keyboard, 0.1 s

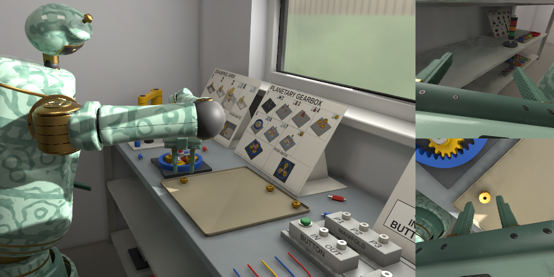R -70 463 1140, 0 100 -1, 100 0 -6, 40. L -479 669 1342, 95 7 -32, -32 25 -91, 110. Base. Camera 1276, 0 30 95, 100 -1 0

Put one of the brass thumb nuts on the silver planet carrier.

R> a1 f6
